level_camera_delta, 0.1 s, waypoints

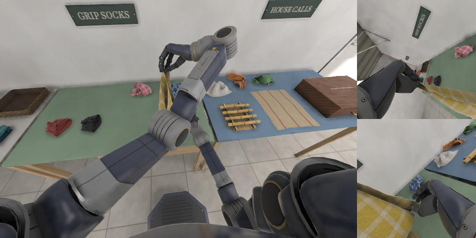R 12 542 482, -78 24 58, 60 1 80, 10, tips 16 33 125, 21 59 125, 4 57 126, -12 62 121, -28 62 109. L -52 264 461, -62 78 -8, 63 42 -65, 0, tips 12 -46 123, 21 -50 126, 4 -52 126, -13 -47 122, -28 -49 109. Base. Camera 1493, 0 79 61, 100 0 0

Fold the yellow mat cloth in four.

R499501499500500500490t499507500i500493500m500492500r500495500l501492500 L499500500500501500500t507471484i498520491m501511494r500500500l500500500 B500500500
